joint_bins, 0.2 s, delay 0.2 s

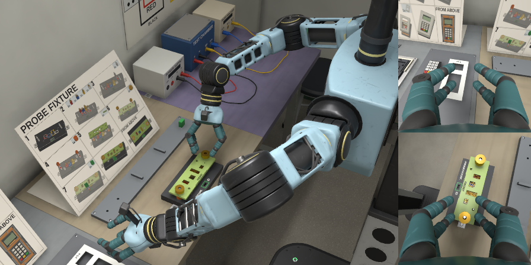R joints 70 17 -87 88 90 -62 49, 421 101 95, -13 50 -86, 96 28 2, 37, tips 19 -26 131, 19 27 131, -19 27 131, -19 -27 131. L joints -10 115 -41 119 151 30 53, 459 491 111, 80 15 -58, 18 -98 0, 32, tips 19 24 131, 19 -24 131, -19 -24 131, -19 24 131. Torso joints 710. Base. Camera -65 999 1080, 36 -65 -67, -87 -49 0

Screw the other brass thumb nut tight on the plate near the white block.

136 110 122 115 124 108 86 84 128 128 128 128 128 128 128 128 128 128 128 128 128 128 128 128 128 128 128 74 128 128 128 128 128 128 128 128 128 128 128 128 128 128 128 128
